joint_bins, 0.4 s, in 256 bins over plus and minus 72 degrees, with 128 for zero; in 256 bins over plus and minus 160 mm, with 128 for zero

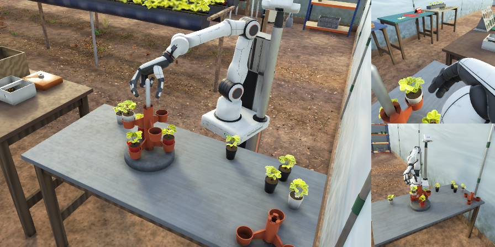R joints 15 -16 117 -3 34 33, 613 -84 297, 44 38 -81, 66 -75 0, 79, tips 21 17 177, 34 117 178, 9 117 178, -14 57 94, -30 56 84. Torso joints 335. Base. Camera 1424 971 967, -61 -59 -53, -72 70 4

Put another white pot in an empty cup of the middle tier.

120 117 133 143 142 95 150 128 128 128 128 128 128 128 128 128 128 128 128 128 128 128 128 128 128 128
